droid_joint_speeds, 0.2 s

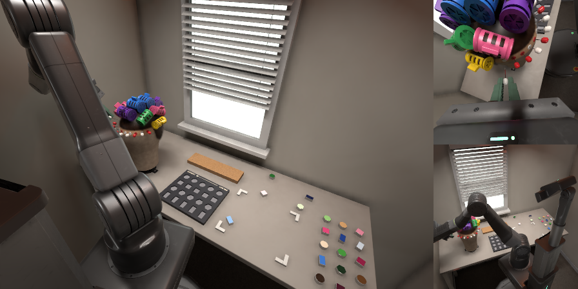R joints -61 42 75 -28 84 157, 441 361 256, 26 -49 -83, -97 -11 -24, 10. Torso joints 433. Base. Camera -204 -259 672, 81 18 -56, 26 -96 6

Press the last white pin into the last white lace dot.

[0.00, 0.00, 0.02, -0.01, -0.01, 0.03, 1.00, 0.000, 0.000, 0.000, 0.00]
